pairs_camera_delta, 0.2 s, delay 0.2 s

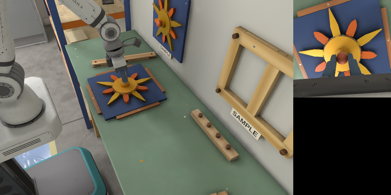R -94 -86 894, 16 67 72, 26 68 -69, 26. Camera 639, 0 -71 -70

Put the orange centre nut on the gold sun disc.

position x=+0 y=+3 z=+4 rotation rx=+0.0 ry=+0.0 rz=-0.1 grip=-6
